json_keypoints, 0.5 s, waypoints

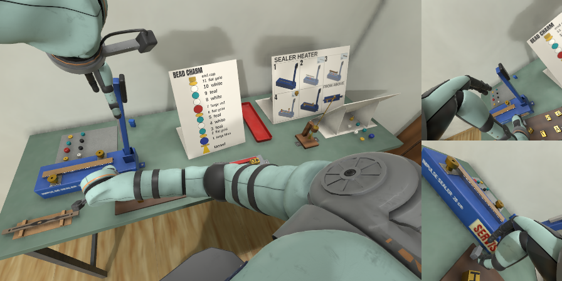R 520 8 58, 10 -2 -99, 97 -23 10, 16, tips 12 19 105, 13 59 106, 5 36 63. L 435 -74 426, 0 0 -100, -100 0 0, 81, tips 13 10 103, 18 -89 104, 3 -90 105. Base. Camera 80 -47 662, 52 -40 -76, -59 -81 3
{"right": {"points": [508.3, 10.8, 177.7, 502.6, 12.1, 56.4, 537.7, 3.9, 60.1], "thumb": [12.5, 19.0, 104.8], "index": [13.3, 59.3, 105.6], "middle": [5.3, 36.5, 62.5]}, "left": {"points": [434.6, -73.5, 546.2, 384.4, -73.5, 426.2, 485.0, -73.5, 426.2], "thumb": [12.7, 10.3, 103.3], "index": [17.8, -89.0, 104.3], "middle": [3.4, -89.5, 105.2]}, "base": [0.0, 0.0, 0.000]}

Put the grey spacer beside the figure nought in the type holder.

{"right": {"points": [514.9, 8.8, 152.0, 508.4, 10.3, 30.8, 543.7, 2.3, 34.3], "thumb": [12.3, 18.9, 104.8], "index": [13.2, 59.2, 105.5], "middle": [5.4, 36.6, 62.1]}, "left": {"points": [434.4, -73.4, 546.2, 384.3, -73.5, 426.2, 484.9, -73.4, 426.3]}}
